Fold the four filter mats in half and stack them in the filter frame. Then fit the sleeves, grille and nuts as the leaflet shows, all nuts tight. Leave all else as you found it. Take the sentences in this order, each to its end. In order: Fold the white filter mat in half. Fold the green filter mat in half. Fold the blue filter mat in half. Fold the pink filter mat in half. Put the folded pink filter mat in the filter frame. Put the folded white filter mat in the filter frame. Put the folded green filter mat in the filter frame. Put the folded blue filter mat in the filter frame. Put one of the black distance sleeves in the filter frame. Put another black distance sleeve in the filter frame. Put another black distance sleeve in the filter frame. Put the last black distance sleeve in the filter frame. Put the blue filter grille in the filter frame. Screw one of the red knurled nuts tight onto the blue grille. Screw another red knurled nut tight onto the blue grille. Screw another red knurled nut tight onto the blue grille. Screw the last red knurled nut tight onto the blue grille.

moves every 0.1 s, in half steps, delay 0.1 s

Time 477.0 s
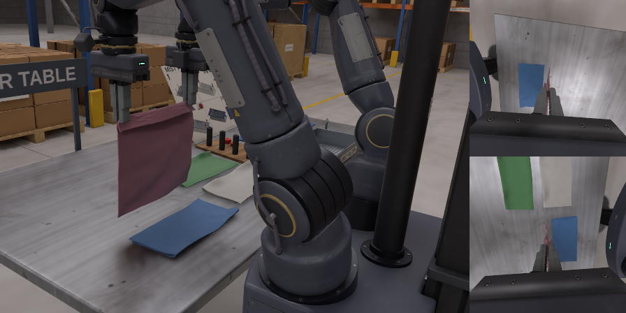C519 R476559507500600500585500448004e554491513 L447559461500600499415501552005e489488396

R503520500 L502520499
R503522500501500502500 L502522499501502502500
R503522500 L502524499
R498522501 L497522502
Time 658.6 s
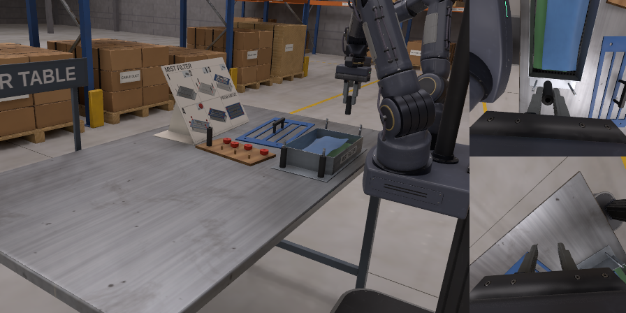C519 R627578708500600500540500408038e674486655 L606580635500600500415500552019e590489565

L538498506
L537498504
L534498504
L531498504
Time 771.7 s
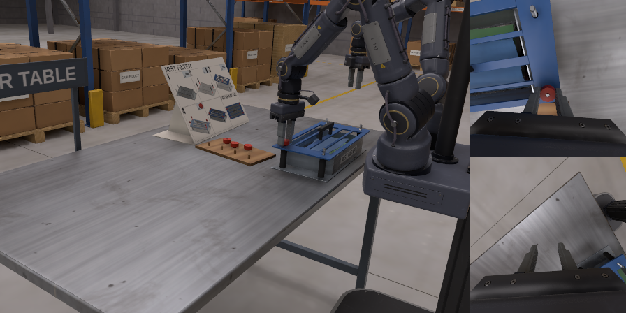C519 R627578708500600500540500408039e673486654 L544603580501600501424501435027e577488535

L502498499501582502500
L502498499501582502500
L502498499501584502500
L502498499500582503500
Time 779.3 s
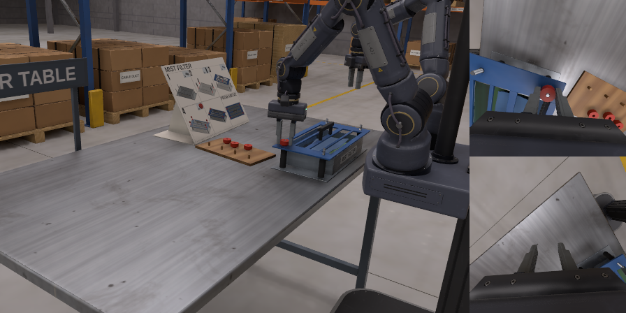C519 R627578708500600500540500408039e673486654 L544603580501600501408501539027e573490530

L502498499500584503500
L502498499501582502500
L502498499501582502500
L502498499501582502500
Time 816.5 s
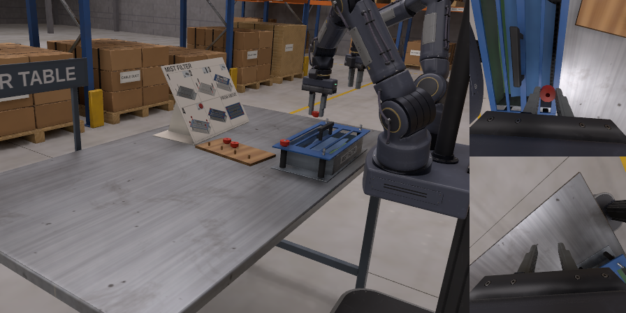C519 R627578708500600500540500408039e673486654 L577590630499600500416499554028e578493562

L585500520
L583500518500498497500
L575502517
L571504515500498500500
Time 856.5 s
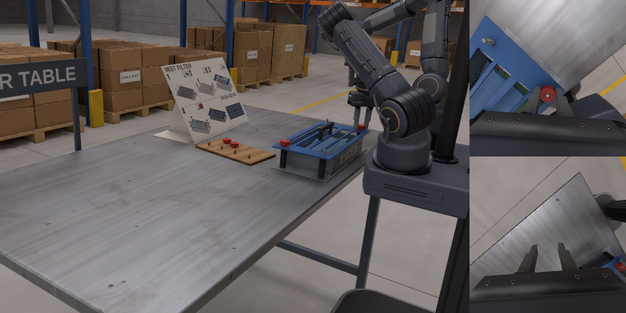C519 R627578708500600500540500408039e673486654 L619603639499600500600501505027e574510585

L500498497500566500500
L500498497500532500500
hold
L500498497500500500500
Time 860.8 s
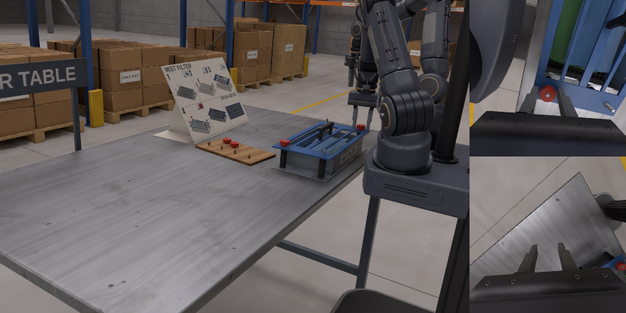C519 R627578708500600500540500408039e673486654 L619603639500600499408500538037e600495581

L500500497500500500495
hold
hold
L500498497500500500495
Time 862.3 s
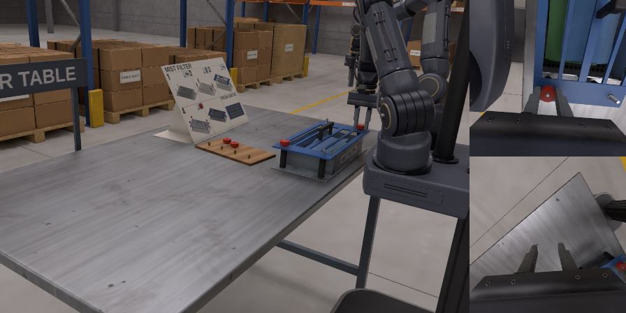C519 R627578708500600500540500408039e673486654 L619603639500600499418501558027e598495582

L500498497500584500500
L500498497500582500500
L500498497500582500500
L500498497500582500500
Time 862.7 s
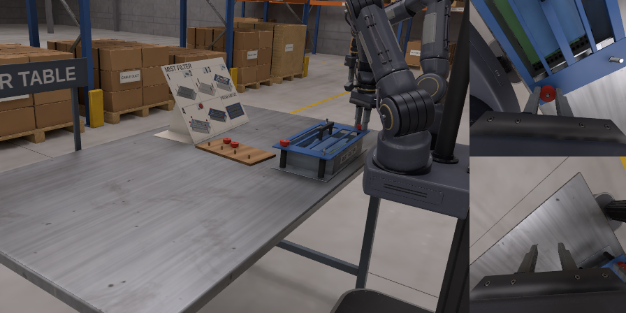C519 R627578708500600500540500408039e673486654 L619603639499600499465501594027e592498582

L500498497500582500500
L500498497500582500500
L500498497500582500500
L500498497500584500500
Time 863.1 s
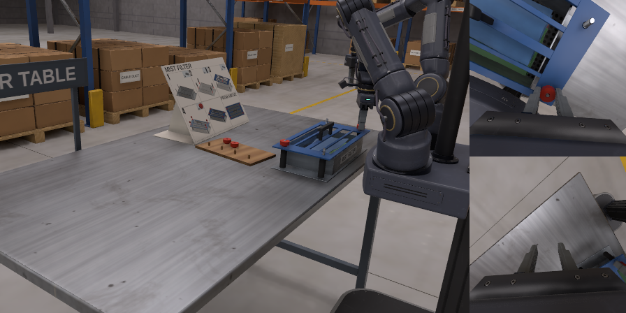C519 R627578708500600500540500408039e673486654 L619603639498600500524501597027e586501583

L500498497500584500500
L500498497500584500500
L500498497499582498500
L500498497499582498500
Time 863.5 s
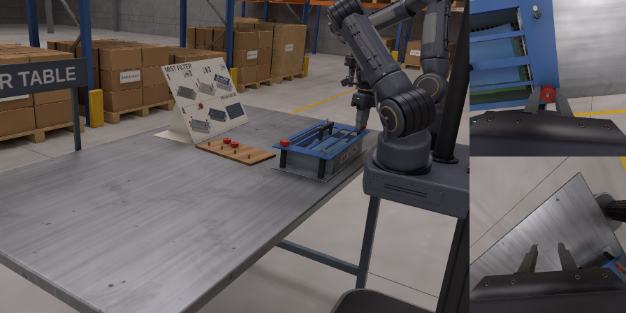C519 R627578708500600500540500408039e673486654 L619603639499600501575501566027e580504584

L500498497500584500500
L500498497500582500500
L500498497500582500500
L500498497500584500500
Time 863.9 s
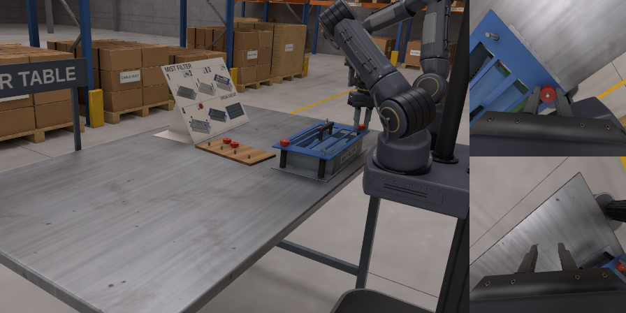C519 R627578708500600500540500408039e673486654 L619603639499600501599501513027e575509584

L500498497500584500500
L500498497500564500500
L500498497500532500500
hold
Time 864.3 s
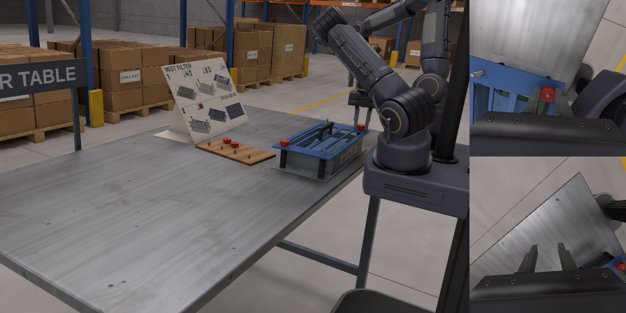C519 R627578708500600500540500408039e673486654 L619603639500600501593501463027e571513585

hold
L500498497500500500515
hold
hold
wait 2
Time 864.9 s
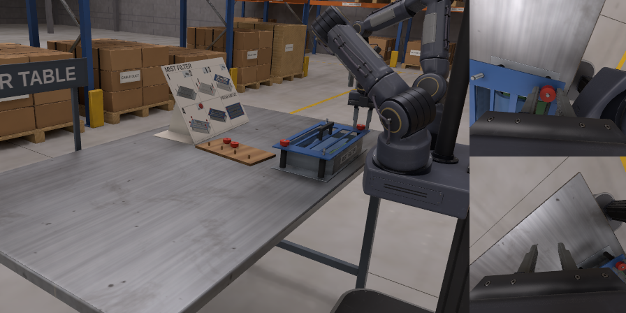C519 R627578708500600500540500408039e673486654 L619603639500600501592501461040e570513585

hold
hold
L500500497500474500500
L500500497500426500500
L502498499501390502500
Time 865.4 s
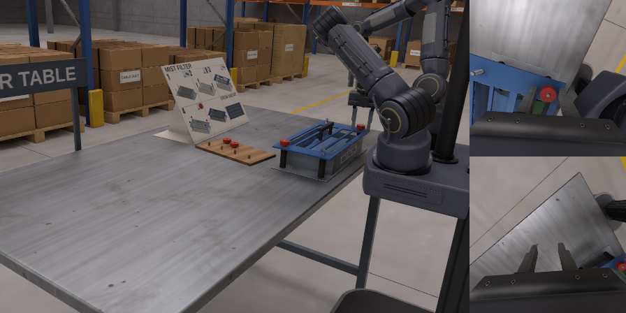C519 R627578708500600500540500408039e673486654 L619603639500600501597500475042e571513585

L503498498501378502500
L502498496500374500500
L499498496502374499500
L499498498501376502500
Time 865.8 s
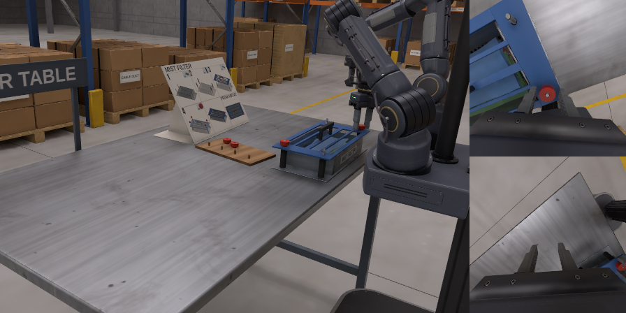C519 R627578708500600500540500408039e673486654 L619603639499600500582501558042e578506584

L500498497501376502500
L500498497500376500500
L500500497500376500500
L500498497501376502500
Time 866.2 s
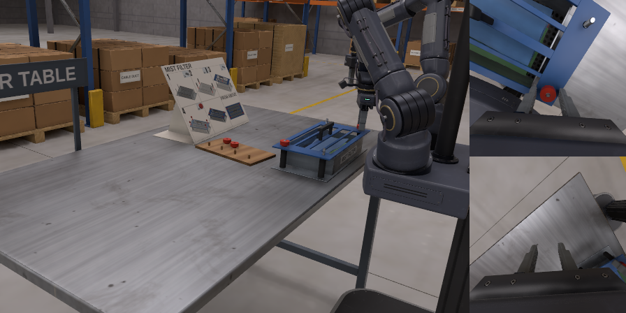C519 R627578708500600500540500408039e673486654 L619603639499600499506501600042e587500583

L502498496501376502500
L500498497500374500500
L500498497500374500500
L502498499500402500500
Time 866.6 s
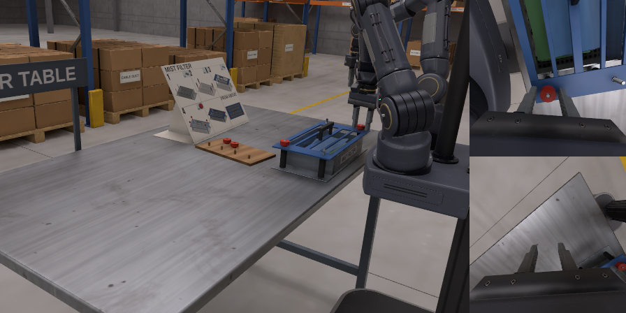C519 R627578708500600500540500408039e673486654 L619603639499600498425501566042e596496582

L500500497500452500500
L500500497
hold
hold
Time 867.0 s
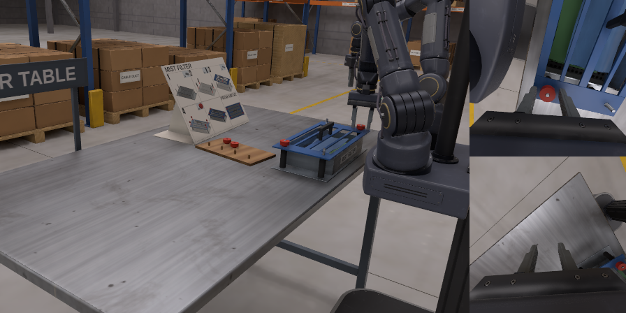C519 R627578708500600500540500408039e673486654 L619603639500600498408501538042e600495582

hold
L500498497501500502495
hold
L500498497500500500495
hold
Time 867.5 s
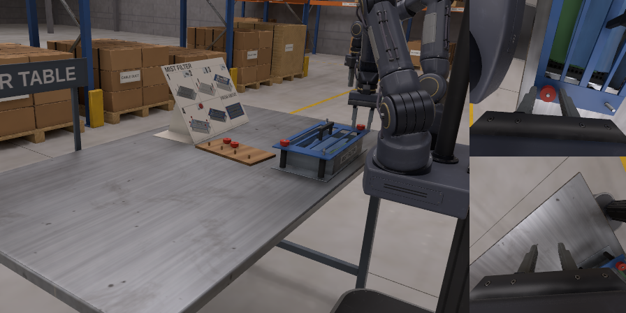C519 R627578708500600500540500408039e673486654 L619603639499600499408500539042e600495582

L500500497500500500495
hold
L500500497500500500495
L500498497
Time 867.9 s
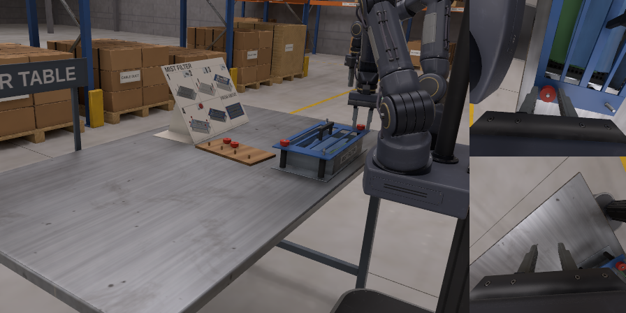C519 R627578708500600500540500408039e673486654 L619603639499600498408500539034e600495582

L500498497502500499495
hold
L500498497500500500495
hold
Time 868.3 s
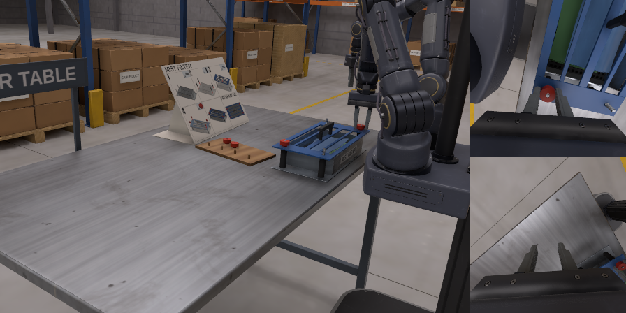C519 R627578708500600500540500408039e673486654 L619603639500600499408500539028e600495581

L500498497500500500495
L500498497500500500504
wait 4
L500498497500518500500
L500498497500550500500
L500498497500572500500
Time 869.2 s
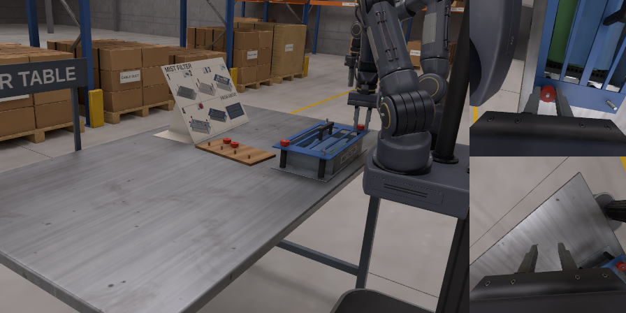C519 R627578708500600500540500408039e673486654 L619603639500600498412500547027e599495582

L500498497500580500500
L500498497500584500500
L500498497500582500500
L500498497500582500500
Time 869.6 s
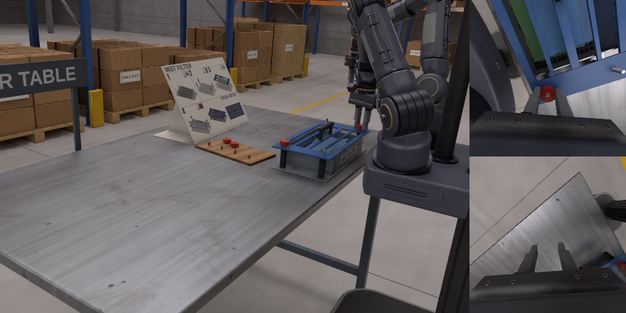C519 R627578708500600500540500408039e673486654 L619603639499600499452500588027e594497582

L500498497500582500500
L500498497500584500500
L500498497500584500500
L500498497500582500500
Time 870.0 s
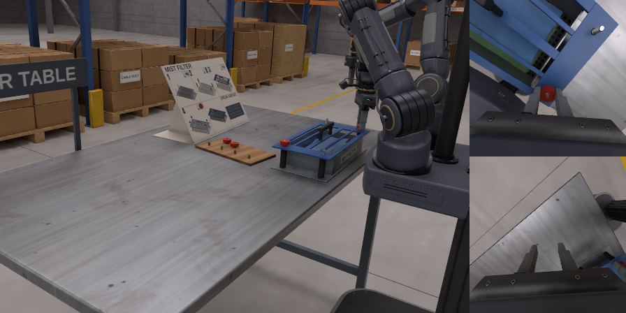C519 R627578708500600500540500408039e673486654 L619603639498600500510500599027e588500583

L500498497499582498500
L500498497499584498500
L500498497500582500500
L500498497500582500500
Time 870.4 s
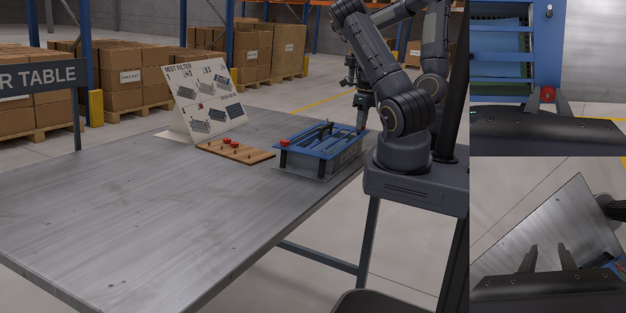C519 R627578708500600500540500408039e673486654 L619603639499600500564501577027e582503583

L500498497500584500500
L500498497500582500500
L500498497500582500500
L502498496500582500500
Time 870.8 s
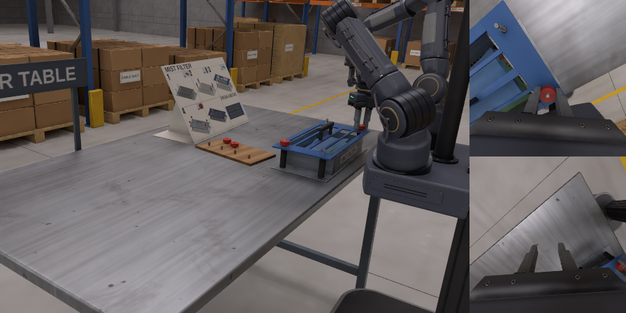C519 R627578708500600500540500408039e673486654 L619603639499600501596501527027e576507584

L502498496500584500500
L502498496500584500500
L500498497500566500500
L500498497500534500500
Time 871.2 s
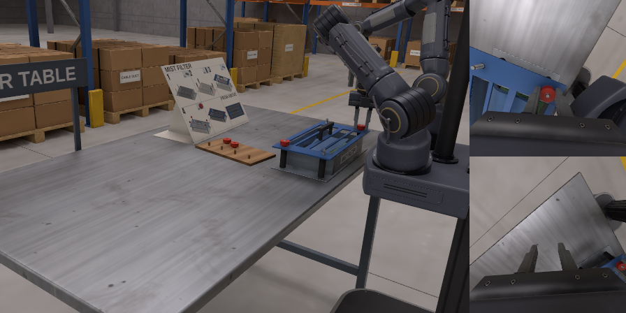C519 R627578708500600500540500408039e673486654 L619603639500600501595501469027e572512585

hold
hold
L500498497500500500515
hold
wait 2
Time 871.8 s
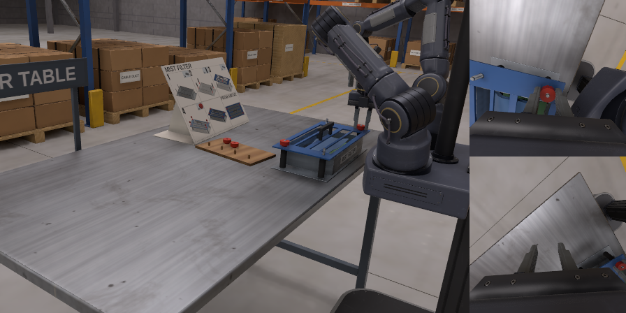C519 R627578708500600500540500408039e673486654 L619603639500600501592501461027e570513585

hold
hold
hold
hold
L500500497500474500500
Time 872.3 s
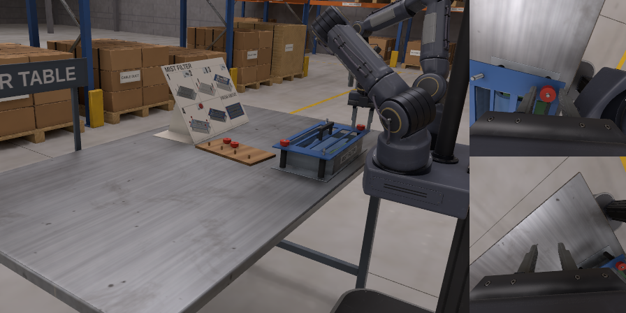C519 R627578708500600500540500408039e673486654 L619603639500600501592501461042e570513585

L500500497500426500500
L502498499501390502500
L500498497501376502500
L500498497500376500500
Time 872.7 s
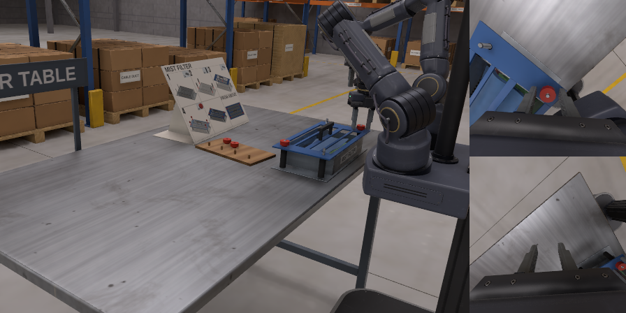C519 R627578708500600500540500408039e673486654 L619603639499600501599501517042e574509585

L499498496500376500500
L500498497501374502500
L502498496501374502500
L500498497501374502500
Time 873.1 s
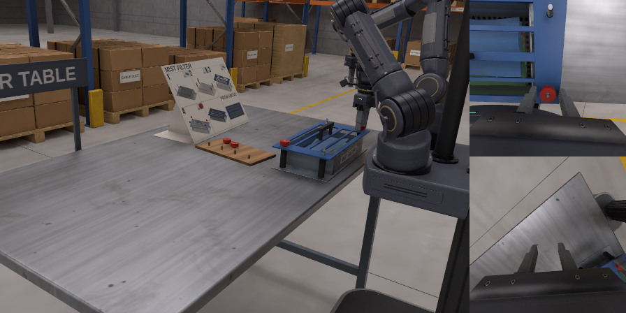C519 R627578708500600500540500408039e673486654 L619603639498600500548501588042e583503584

L500500497500378500500
L500498497502376499500
L500498497501376502500
L500498497501374502500
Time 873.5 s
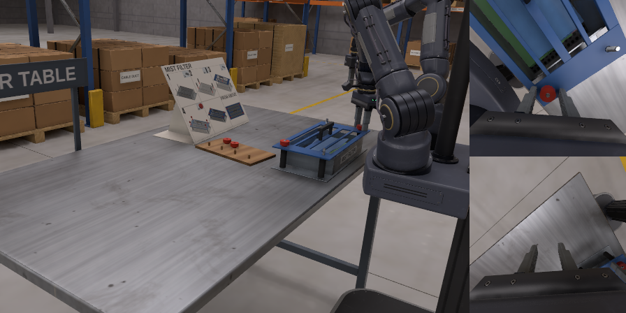C519 R627578708500600500540500408039e673486654 L619603639499600499462501592042e591498583

L500498497500376500500
L500498497500404500500
L502500496500452500500
L502500496
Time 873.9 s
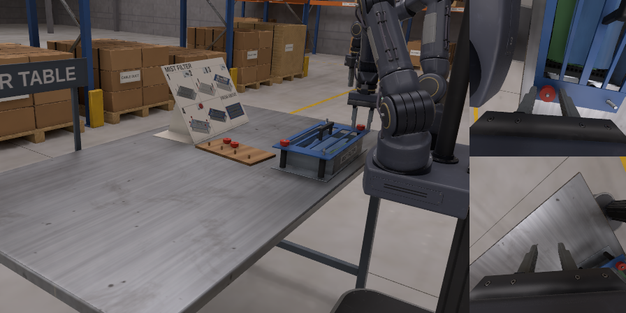C519 R627578708500600500540500408039e673486654 L619603639499600498409500540042e600495582

hold
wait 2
L499498498500500500495
hold
L500500497500500500495
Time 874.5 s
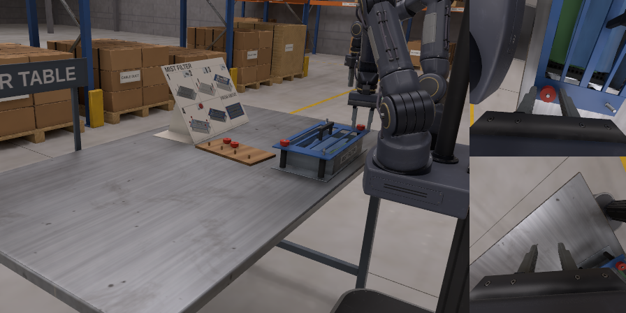C519 R627578708500600500540500408039e673486654 L619603639500600498408500539042e600495582

L502500496500500500495
hold
L500498497500500500495
hold
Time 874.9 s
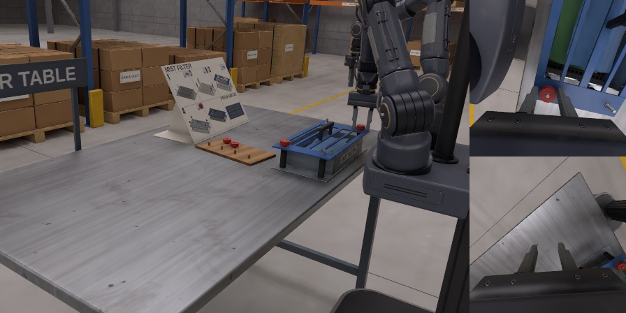C519 R627578708500600500540500408039e673486654 L619603638500600498408500539037e600495582

L502498499501500502495
hold
L500498497500500500495
hold
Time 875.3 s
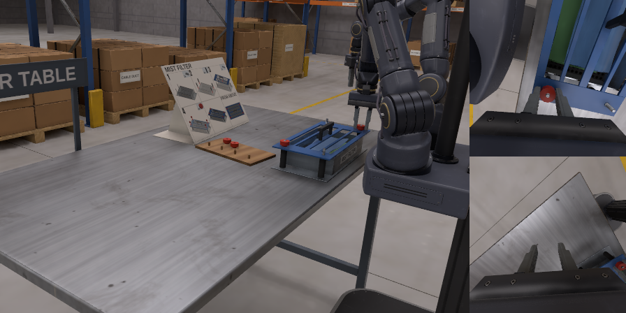C519 R627578708500600500540500408039e673486654 L619603639499600498408500539028e601495582

L500498497502500499495
L500498497502500499504
hold
L500498497500500500500
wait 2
L500498497500518500500
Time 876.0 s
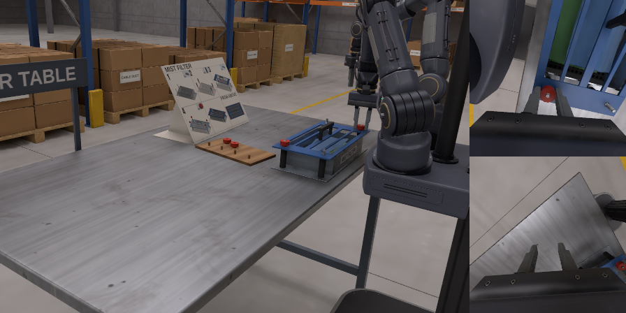C519 R627578708500600500540500408039e673486654 L619603639499600498408500539027e600495582

L500498497500550500500
L500500497500574500500
L500500497500582500500
L500500497500582500500
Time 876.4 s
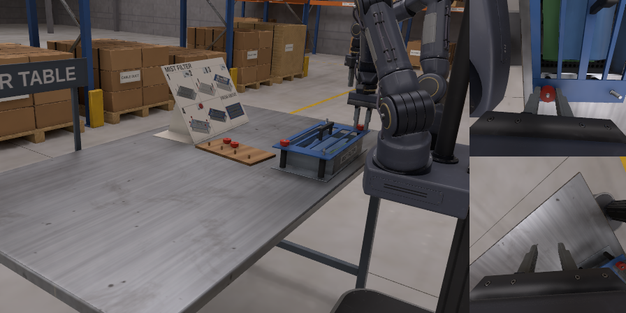C519 R627578708500600500540500408039e673486654 L619603639499600499424500565027e597496582

L500498497500582500500
L500498497500582500500
L500498497500584500500
L500498497500584500500
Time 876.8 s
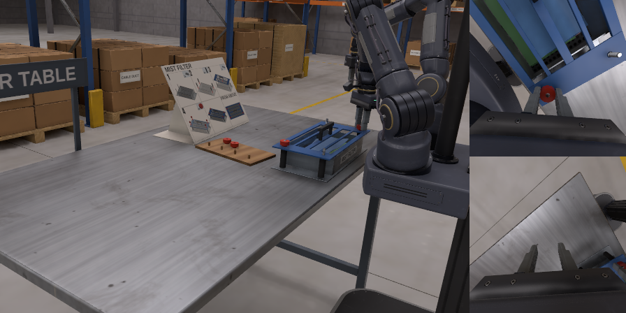C519 R627578708500600500540500408039e673486654 L619603639498600499473500596027e591498582

L500498497500582500500
L500498497500584500500
L500498497500582500500
L500498497498582501500
